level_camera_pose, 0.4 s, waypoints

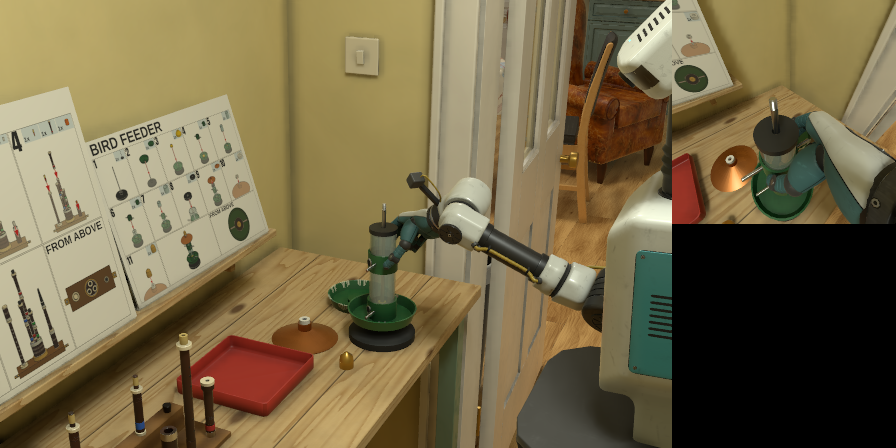R 96 685 1589, -61 79 -8, -14 -1 99, 53, tips 15 11 124, 24 78 126, 6 79 125, -10 43 56, -22 42 51. Base. Camera 1623, 0 36 93, 100 0 0
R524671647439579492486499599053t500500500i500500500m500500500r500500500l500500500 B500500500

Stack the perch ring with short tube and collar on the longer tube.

R524672647439579492486499599058t500496500i500503500m500503500r500499500
